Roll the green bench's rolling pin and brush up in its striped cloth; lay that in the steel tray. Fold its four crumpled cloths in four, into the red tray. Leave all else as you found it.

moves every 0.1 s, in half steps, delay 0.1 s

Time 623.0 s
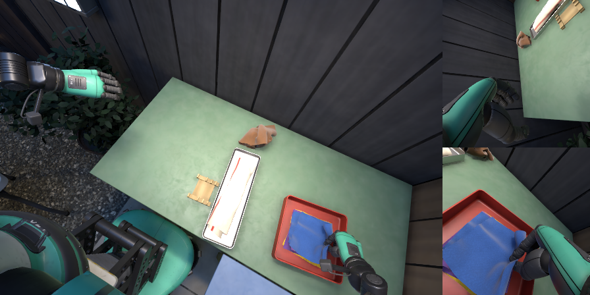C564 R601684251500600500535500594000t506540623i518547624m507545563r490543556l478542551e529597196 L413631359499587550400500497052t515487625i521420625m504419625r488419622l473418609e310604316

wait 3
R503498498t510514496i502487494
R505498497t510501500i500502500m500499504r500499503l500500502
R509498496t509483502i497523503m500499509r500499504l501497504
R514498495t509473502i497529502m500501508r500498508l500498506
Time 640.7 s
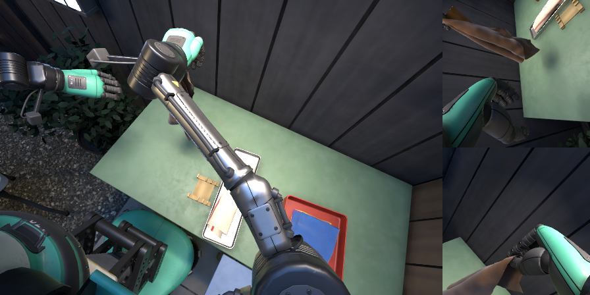C564 R480588349506593538512462592000t516542625i524550626m503548626r488547622l473549609e523565239 L413631359499587550400500497052t515487625i521420625m504419625r488419622l473418609e310604316

R470498481
hold
R495498496
hold
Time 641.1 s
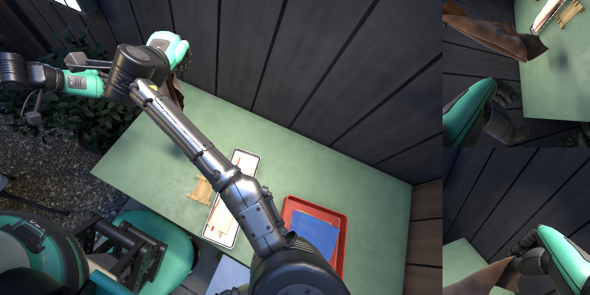C564 R474588345506593537514462592000t516542625i524550626m503548626r488547622l473549609e523564239 L413631359499587550400500497052t515487625i521420625m504419625r488419622l473418609e310604316

hold
hold
R500500500500502500500
hold
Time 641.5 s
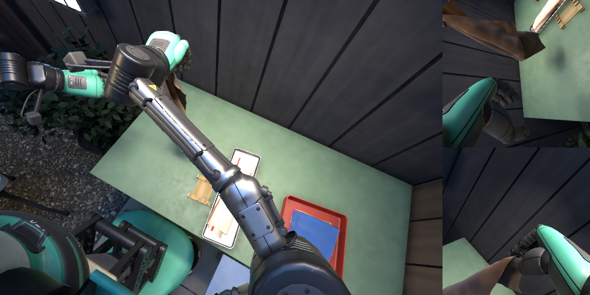C564 R473587345506593537514462592000t516542625i524550626m503548626r488547622l473549609e523563239 L413631359499587550400500497052t515487625i521420625m504419625r488419622l473418609e310604316

hold
hold
hold
hold
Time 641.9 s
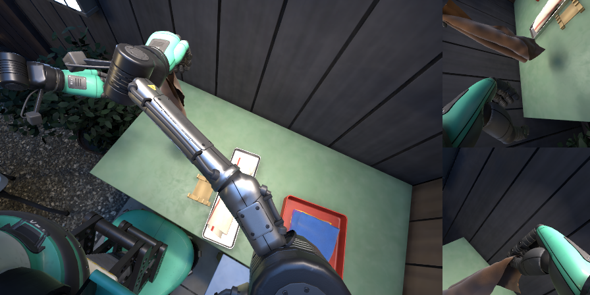C564 R474588345506593537514462592000t516542625i524550626m503548626r488547622l473549609e523563240 L413631359499587550400500497052t515487625i521420625m504419625r488419622l473418609e310604316

hold
hold
hold
hold
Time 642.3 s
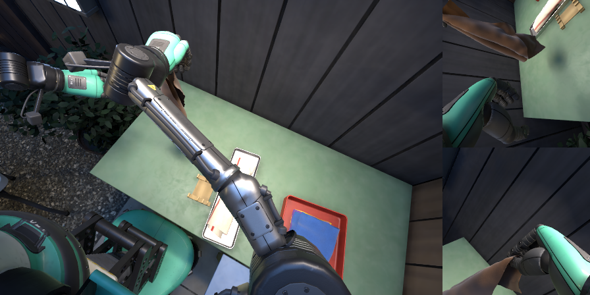C564 R474588345506593537514462592000t516542625i524550626m503548626r488547622l473549609e523563240 L413631359499587550400500497052t515487625i521420625m504419625r488419622l473418609e310604316

hold
hold
hold
hold
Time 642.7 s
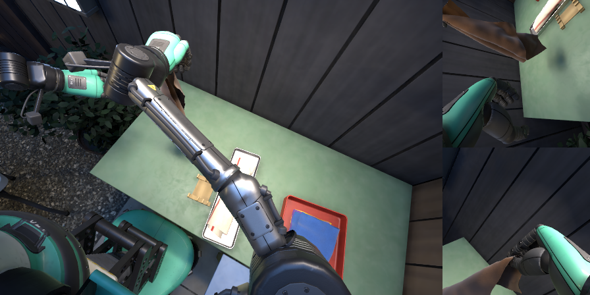C564 R474588345506593537514462592000t516542625i524550626m503548626r488547622l473549609e523563240 L413631359499587550400500497052t515487625i521420625m504419625r488419622l473418609e310604316

hold
hold
hold
hold
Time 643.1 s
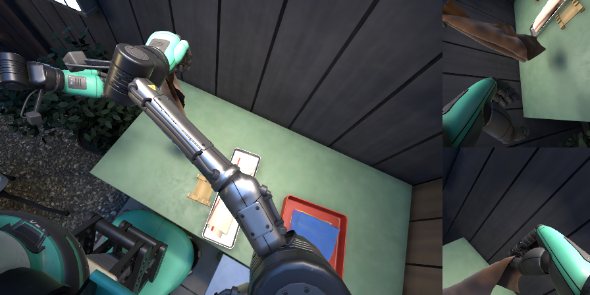C564 R474588345506593537514462592000t516542625i524550626m503548626r488547622l473549609e523563240 L413631359499587550400500497052t515487625i521420625m504419625r488419622l473418609e310604316

hold
hold
hold
hold
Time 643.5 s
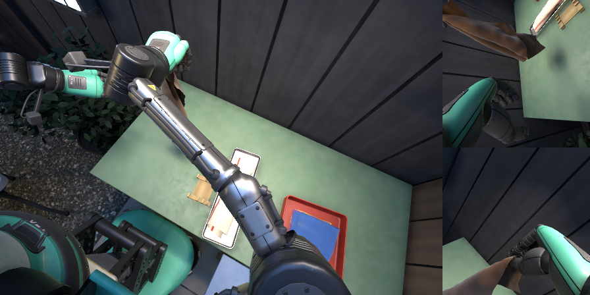C564 R474588345506593537514462592000t516542625i524550626m503548626r488547622l473549609e523563240 L413631359499587550400500497052t515487625i521420625m504419625r488419622l473418609e310604316

hold
hold
hold
hold
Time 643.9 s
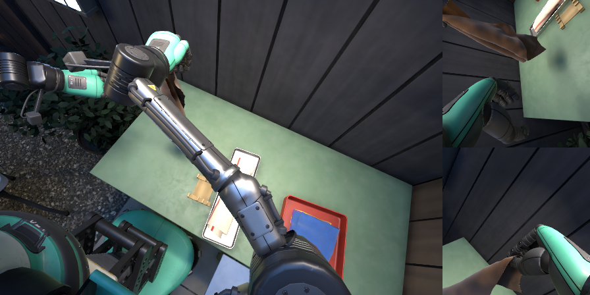C564 R474588345506593537514462592000t516542625i524550626m503548626r488547622l473549609e523563240 L413631359499587550400500497052t515487625i521420625m504419625r488419622l473418609e310604316

hold
hold
hold
hold
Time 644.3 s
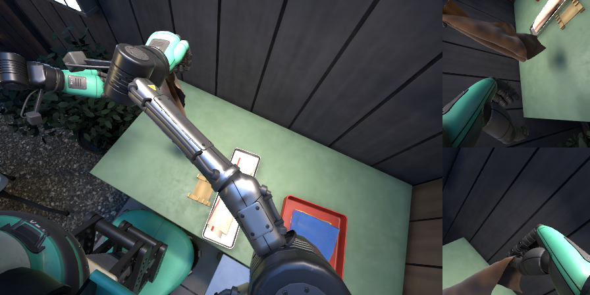C564 R474588345506593537514462592000t516542625i524550626m503548626r488547622l473549609e523563240 L413631359499587550400500497052t515487625i521420625m504419625r488419622l473418609e310604316

hold
hold
hold
hold
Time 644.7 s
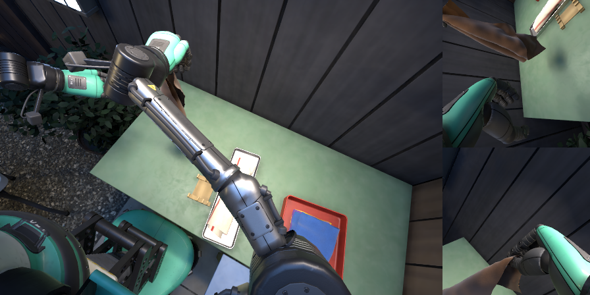C564 R474588345506593537514462592000t516542625i524550626m503548626r488547622l473549609e523563240 L413631359499587550400500497052t515487625i521420625m504419625r488419622l473418609e310604316

hold
hold
hold
hold
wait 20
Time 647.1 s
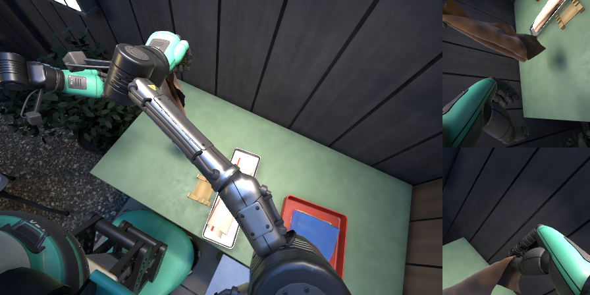C564 R474588345506593537514462592000t516542625i524550626m503548626r488547622l473549609e523563240 L413631359499587550400500497052t515487625i521420625m504419625r488419622l473418609e310604316

hold
hold
hold
hold
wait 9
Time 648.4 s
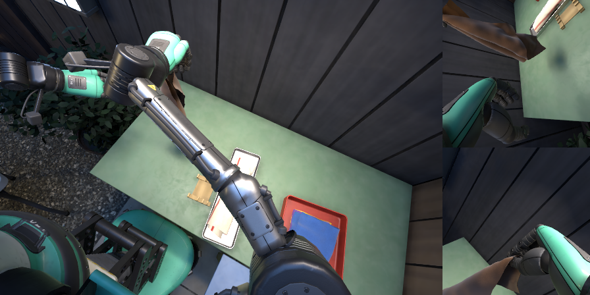C564 R474588345506593537514462592000t516542625i524550626m503548626r488547622l473549609e523563240 L413631359499587550400500497052t515487625i521420625m504419625r488419622l473418609e310604316

hold
hold
hold
hold
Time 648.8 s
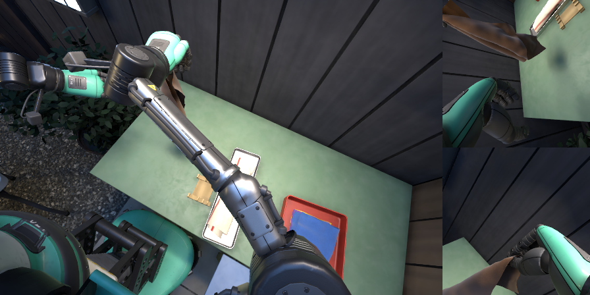C564 R474588345506593537514462592000t516542625i524550626m503548626r488547622l473549609e523563240 L413631359499587550400500497052t515487625i521420625m504419625r488419622l473418609e310604316

hold
hold
hold
hold
hold
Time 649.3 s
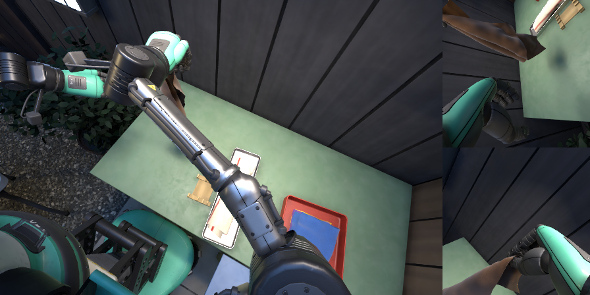C564 R474588345506593537514462592000t516542625i524550626m503548626r488547622l473549609e523563240 L413631359499587550400500497052t515487625i521420625m504419625r488419622l473418609e310604316

hold
hold
hold
hold
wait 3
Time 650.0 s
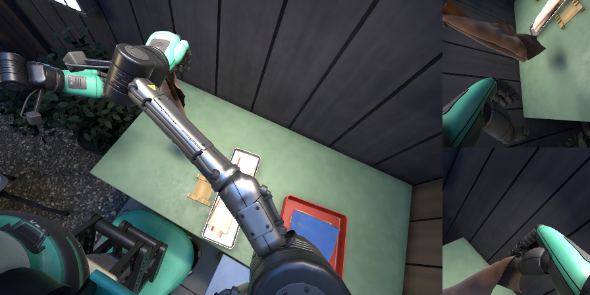C564 R474588345506593537514462592000t516542625i524550626m503548626r488547622l473549609e523563240 L413631359499587550400500497052t515487625i521420625m504419625r488419622l473418609e310604316

hold
hold
hold
hold
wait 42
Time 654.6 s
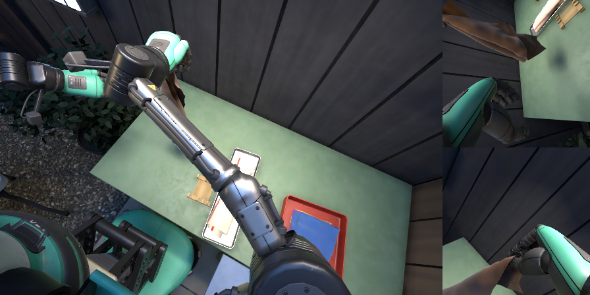C564 R474588345506593537514462592000t516542625i524550626m503548626r488547622l473549609e523563240 L413631359499587550400500497052t515487625i521420625m504419625r488419622l473418609e310604316

hold
R502498499 L504500499496500498500t500498500i500502500m500502500r500502500l500502500
R502496499 L509500496491498494500t500495500i500505500m500505500r500505500l500505500
R502494499 L517498493484496491500t500495500i500505500r500505500l500505500
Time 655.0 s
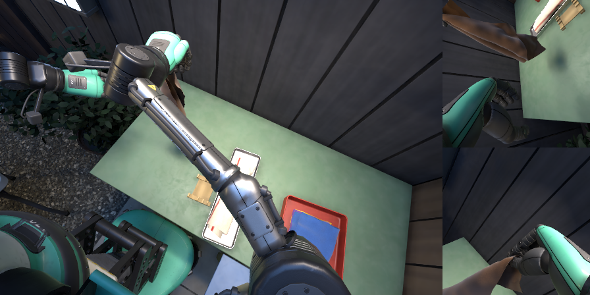C564 R474587345506593537514462592000t516542625i524550626m503548626r488547622l473549609e523563240 L414631359500588548400501497050t515486625i521421625m504420625r488420622l473419609e310604316

R502492499 L523500491479496487500t500495500i500505500m500505500r500505500l500505500
R502490499 L526500492475496485500t500498500i500501500m500501500
R502490499 L529502493474494484500t500492498i500504499m500502499
R503490498 L529502493472494483500t500498500i500501500m500501500
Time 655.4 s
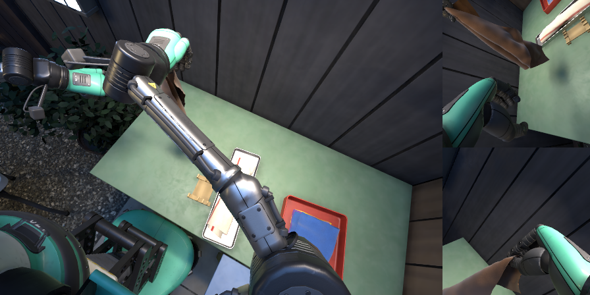C564 R474586345506593537514462591000t516542625i524550626m503548626r488547622l473549609e523563239 L419632357507594534401509493040t515481625i521426625m504425625r488426622l473424609e313607317

R503490498e500492493 L528502491470494481500t500492499i500505500m500503500
R503490498 L526502492470494481500t500502501i500499501m500501501
R502490499 L526504492470494481500
R502488499498498501500 L524504493470492481500
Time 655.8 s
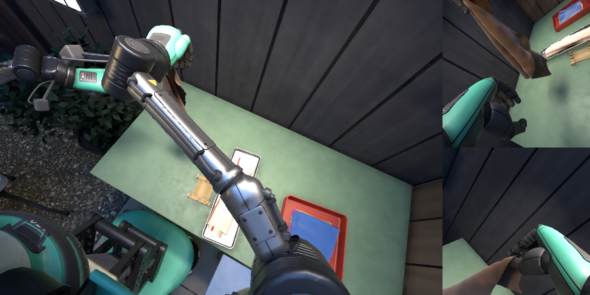C564 R475584345506593537514462591000t516542625i524550626m503548626r488547622l473549609e522562238 L425632354518597515403520486034t515477624i521429626m504427625r488426622l473425609e316610319

R503490498 L523506494472492483500
R503490498500500500500 L521508495472494483500
R503490498 L521506495472494483500
R502490499 L518508498470494481500
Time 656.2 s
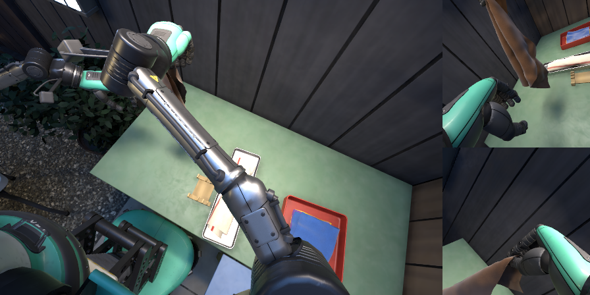C564 R475582344506593537514463592000t516542625i524550626m503548626r488547622l473549609e522562238 L430634352530595495407528476037t515479625i521427626m504427626r488426622l473425609e318614319

R502490499 L517508496470494481500
R503490498 L517510496470494481500
R503488498 L515510497472494483500
R503488498 L515512497472494483500
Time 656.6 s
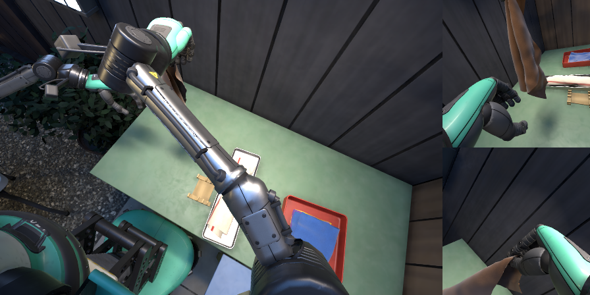C564 R476580344506593537514463592000t516542625i524550626m503548626r488547622l473549609e522561238 L434635351542588477412533466037t515479625i521427626m504427626r488426622l473425609e320618318

R503490498 L517512496472494483500
R503490498 L515512497470492481500
R503490498 L515512497470492481500
R502488499 L515512497472494483500
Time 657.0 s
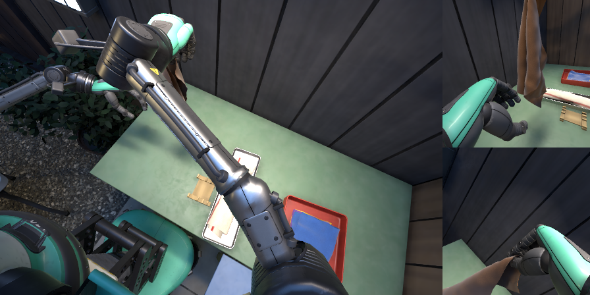C564 R476578344506593537514463592000t516542625i524550626m503548626r488547622l473549609e522561237 L438637350554575462418536454037t515479625i521427626m504427626r488426622l473425609e321624315

R502490499 L515514494472494483500
R503490498 L515514494470494481500
R503490498 L515514497470494481500
R503488498 L517514496472494483500
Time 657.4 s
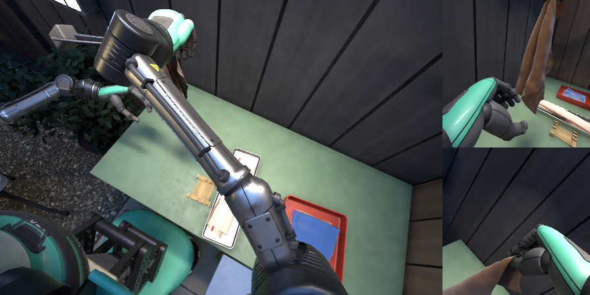C564 R477576344506593537514463592000t516542625i524550626m503548626r488547622l473549609e522560237 L442640349564558450425535444037t515479625i521427626m504427626r488426622l473425609e324630312

R502490499 L514516495472494483500e515528483
R503490498 L514516495470494481500
R503490498 L514516495470494481500
R503490498 L515516494472494483500
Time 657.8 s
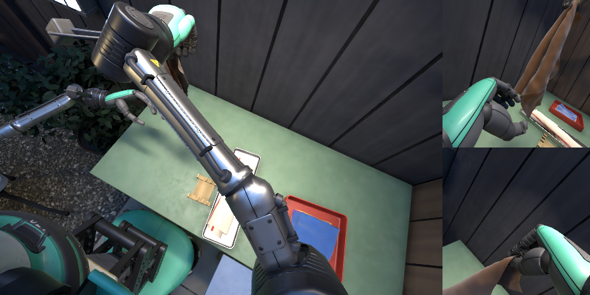C564 R478574343506593537514463592000t516542625i524550626m503548626r488547622l473549609e522560237 L445642348573538443432531434037t515479625i521427626m504427626r488426622l473425609e327637308

R502490499 L515516494472494483500
R502490499 L515516494469494483500
R502490499 L515516494469492483500
R503488498 L515516494472492483500
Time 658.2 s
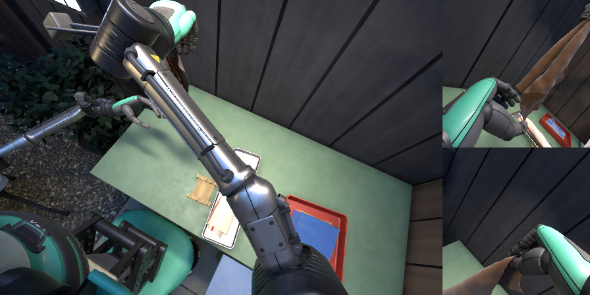C564 R478572343506593537514463592000t516542625i524550626m503548626r488547622l473549609e522559236 L448645347579516440438524425037t515479625i521427626m504427626r488426622l473425609e332644303

R503488498 L515518494472494483500
R503490498 L515518494470494481500
R503490498 L514518493470494481500
R503490498 L514518493472494483500
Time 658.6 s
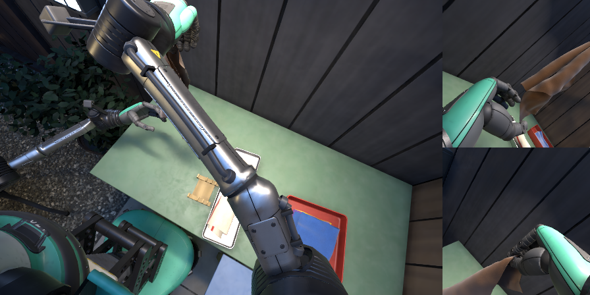C564 R479570343506593537514463592000t516542625i524550626m503548626r488547622l473549609e522559236 L452648346582493443444515418037t515479625i521427626m504427626r488426622l473425609e338650296

R502490499e497490495 L514518493472494483500
R502490499 L514516495474494484500
R502492499 L511514495477494487500
R502492499 L509510496483496490500
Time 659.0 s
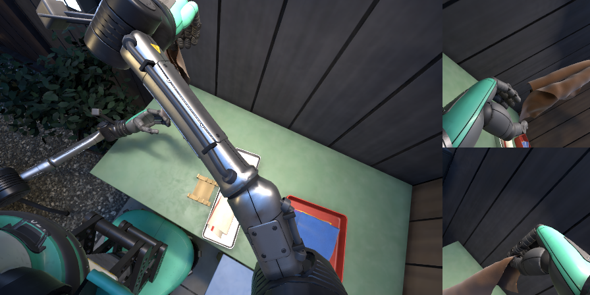C564 R479568342506593537514463592000t516542625i524550626m503548626r488547622l473549609e521558235 L454651345582473450449505414037t515479625i521427626m504427626r488426622l473425609e345656288

L507508496487498492500
hold
hold
hold
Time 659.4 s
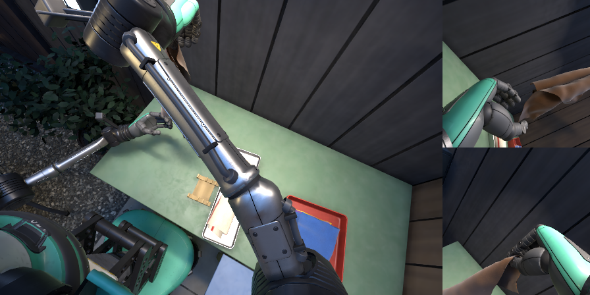C564 R480567342506593537514463592000t516542625i524550626m503548626r488547622l473549609e521557235 L456652344581466453450500413037t515479625i521427626m504427626r488426622l473425609e348657285

L500500500
hold
hold
hold
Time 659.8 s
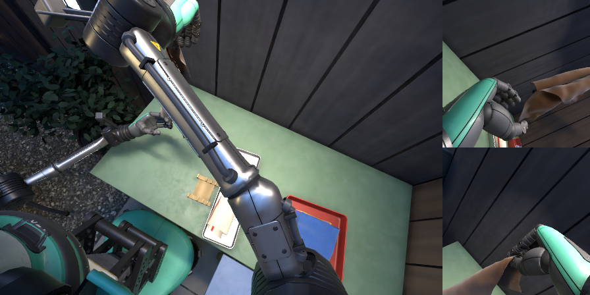C564 R479567342506593537514463592000t516542625i524550626m503548626r488547622l473549609e521557235 L456652344581466453450500413037t515479625i521427626m504427626r488426622l473425609e348657285

hold
hold
hold
hold
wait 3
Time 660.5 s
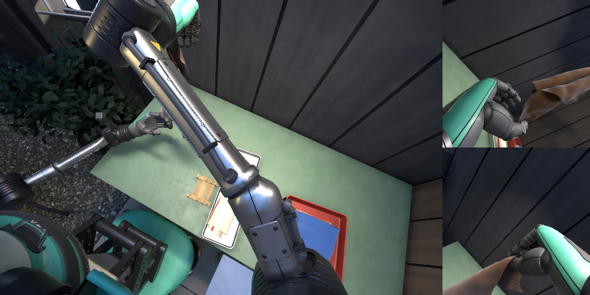C564 R479567342506593537514463592000t516542625i524550626m503548626r488547622l473549609e521557235 L456652344581466453450500413037t515479625i521427626m504427626r488426622l473425609e348657285

hold
hold
hold
hold
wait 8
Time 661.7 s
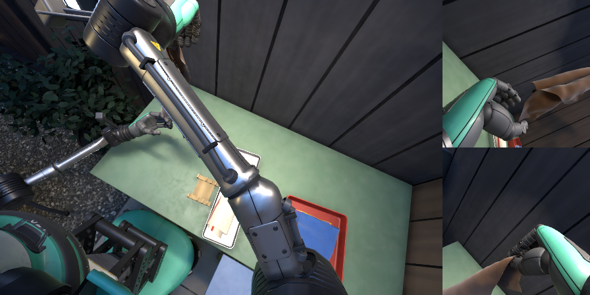C564 R479567342506593537514463592000t516542625i524550626m503548626r488547622l473549609e521557235 L456652344581466453450500413037t515479625i521427626m504427626r488426622l473425609e348657285

hold
hold
hold
hold
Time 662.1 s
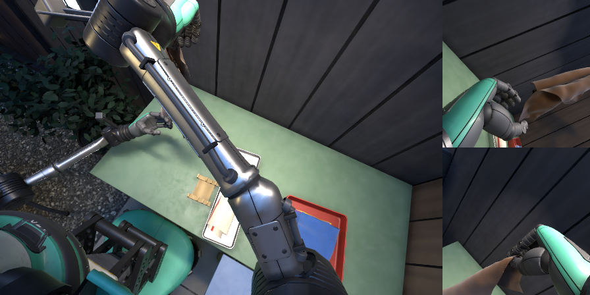C564 R479567342506593537514463592000t516542625i524550626m503548626r488547622l473549609e521557235 L456652344581466453450500413037t515479625i521427626m504427626r488426622l473425609e348657285

hold
hold
hold
hold
hold
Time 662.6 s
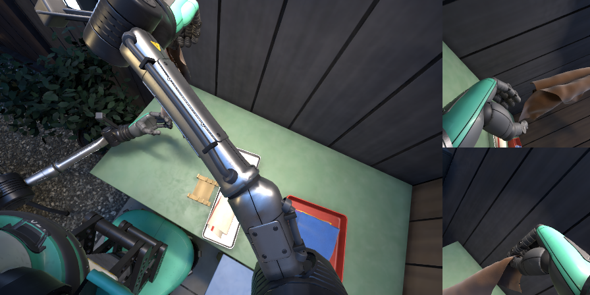C564 R479567342506593537514463592000t516542625i524550626m503548626r488547622l473549609e521557235 L456652344581466453450500413037t515479625i521427626m504427626r488426622l473425609e348657285

hold
hold
hold
hold
hold
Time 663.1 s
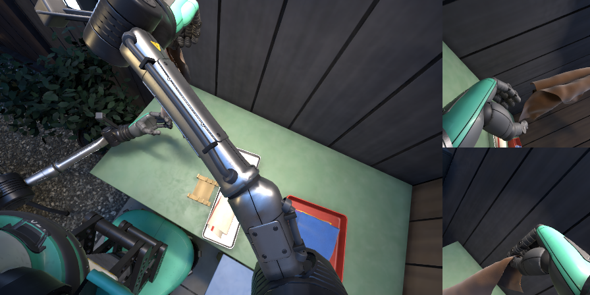C564 R479567342506593537514463592000t516542625i524550626m503548626r488547622l473549609e521557235 L456652344581466453450500413037t515479625i521427626m504427626r488426622l473425609e348657285

hold
hold
hold
hold
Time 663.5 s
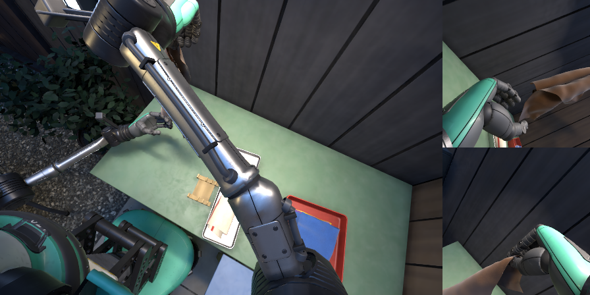C564 R479567342506593537514463592000t516542625i524550626m503548626r488547622l473549609e521557235 L456652344581466453450500413037t515479625i521427626m504427626r488426622l473425609e348657285

hold
hold
hold
hold
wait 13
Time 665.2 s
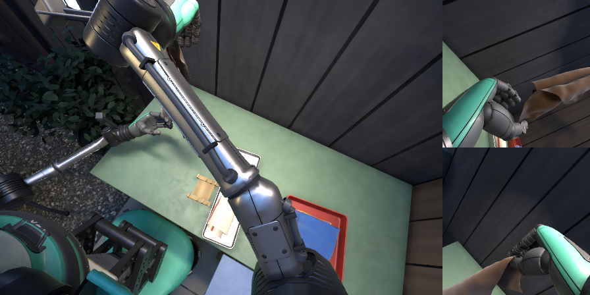C564 R479567342506593537514463592000t516542625i524550626m503548626r488547622l473549609e521557235 L456652344581466453450500413037t515479625i521427626m504427626r488426622l473425609e348657285

hold
hold
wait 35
L506500501
L514500503
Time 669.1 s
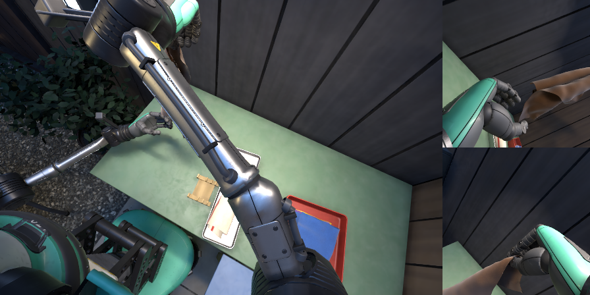C564 R479567342506593537514463592000t516542625i524550626m503548626r488547622l473549609e521557235 L456652344581466453450500413037t515479625i521427626m504427626r488426622l473425609e348657285

L524500503
L529502504
L534502501498498501500
L538502499
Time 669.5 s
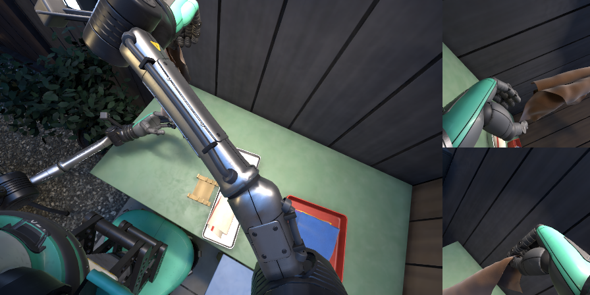C564 R479567342506593537514463592000t516542625i524550626m503548626r488547622l473549609e521557235 L460652345581466453450500413037t515479625i521427626m504427626r488426622l473425609e352657286

R499498498 L539500490
L537498487
L536498483
L534498482
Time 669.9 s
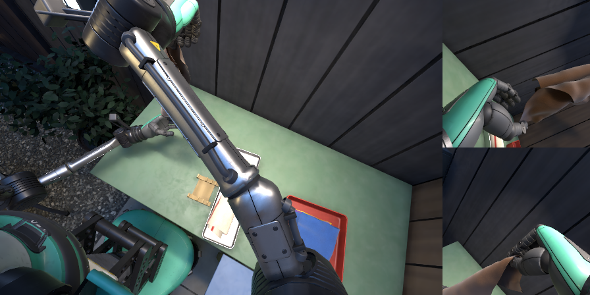C564 R479567342506593537514463592000t516542625i524550626m503548626r488547622l473549609e521557235 L468653343582466454451500413037t515479625i521427626m504427626r488426622l473425609e358658286

L532496483
L529496485
L523498487
L515498490
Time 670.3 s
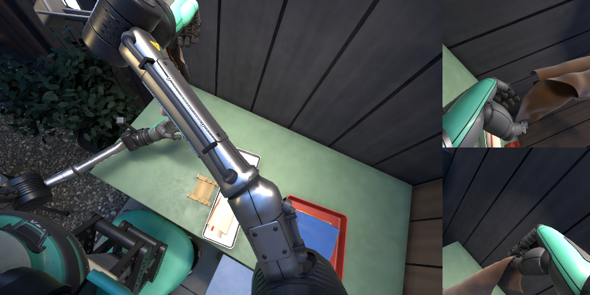C564 R479567342506593537514463592000t516542625i524550626m503548626r488547622l473549609e521557235 L474652340582466454451500413037t515479625i521427626m504427626r488426622l473425609e362658285

hold
L502498499
hold
hold
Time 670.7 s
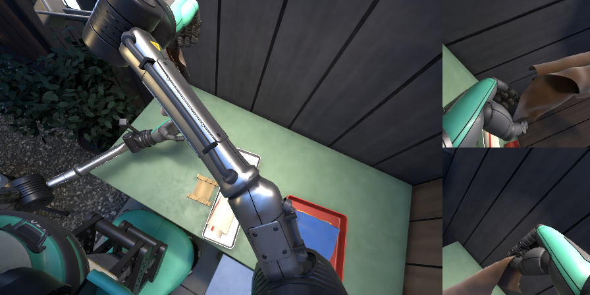C564 R479567342506593537514463592000t516542625i524550626m503548626r488547622l473549609e521557235 L476652339582466454451500413037t515479625i521427626m504427626r488426622l473425609e364658284

hold
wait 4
Lt500495500i500507500m500505500r500505500l500504500
Lt500494500m500506500l500505500
Lt500494500i500507500m500506500r500505500l500505500
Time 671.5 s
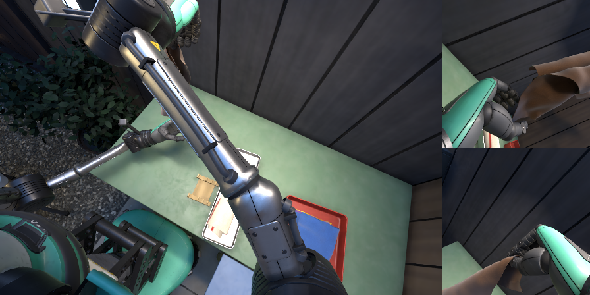C564 R479567342506593537514463592000t516542625i524550626m503548626r488547622l473549609e521557235 L476652339582466454451500413035t515478625i521429626m504428626r488428622l473426609e363658284

Lt500495500i500507500m500506500r500505500l500505500
Lt500495500i500507500m500506500r500505500l500505500
Lt500495500i500508500m500506500r500505500l500505500
Lt500495499i500508499m500506499r500505500l500505500
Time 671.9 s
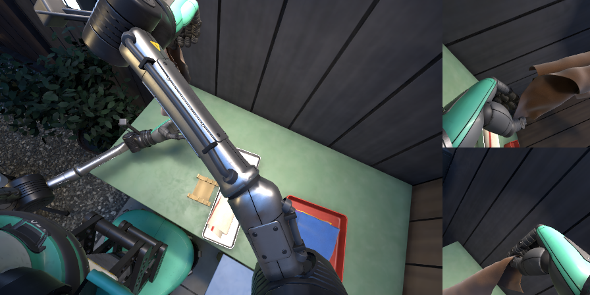C564 R479567342506593537514463592000t516542625i524550626m503548626r488547622l473549609e521557235 L476652339582466454451499413018t515471625i521438626m504436626r488435622l472433609e363658284

Lt500495499i500508499m500506499r500505500l500505500
Lt500495500i500506500m500506500r500506500l500505500
Li500505499r500506500l500505500
Lt500497500i500506498m500505500r500506500l500505500
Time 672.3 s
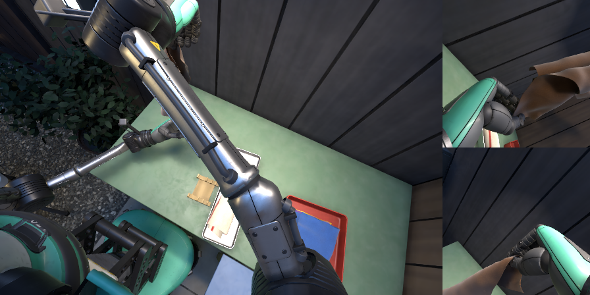C564 R479567342506593537514463592000t516542625i524550626m503548626r488547622l473549609e521557235 L476652339582466454451499413004t515465624i521447626m504444625r488441622l472439609e363658284

Lt500495500m500506500r500506500l500505500
Lr500506500l500505500
Lt500494500m500505500r500506500l500506500
Lt500492499l501506500
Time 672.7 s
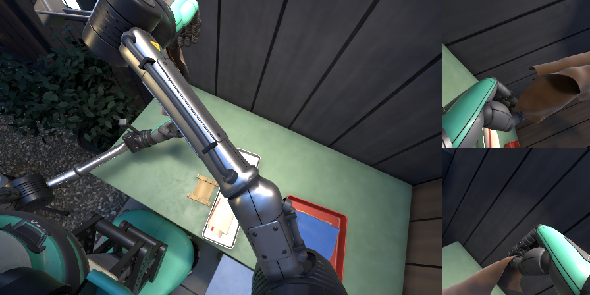C564 R479567342506593537514463592000t516542625i524550626m503548626r488547622l473549609e521557235 L476652339582466454451499413000t515463625i521450625m504450626r488448622l472444609e363658284

Lt501490497i499503499m501503498
Lt502482493i499508497m501505497
Lt503475489i498513495m501507496
hold
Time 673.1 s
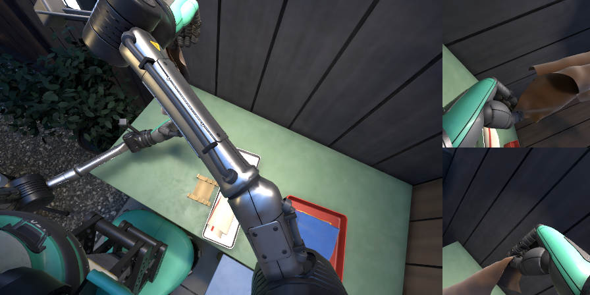C564 R479567342506593537514463592000t516542625i524550626m503548626r488547622l473549609e521557235 L476652339582466454451500413000t515461625i521449626m504452626r488453622l473451609e363658284

hold
hold
hold
hold
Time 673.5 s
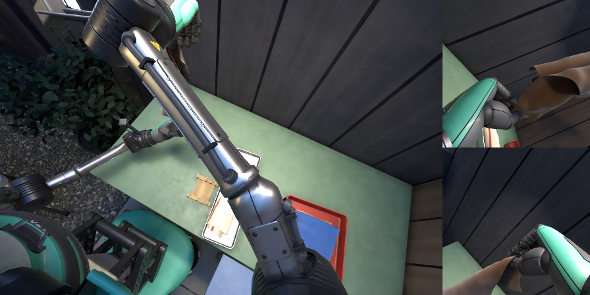C564 R479567342506593537514463592000t516542625i524550626m503548626r488547622l473549609e521557235 L476652339582466454451500413000t514459625i520449626m504452625r488453622l473451609e364658284

hold
hold
hold
hold
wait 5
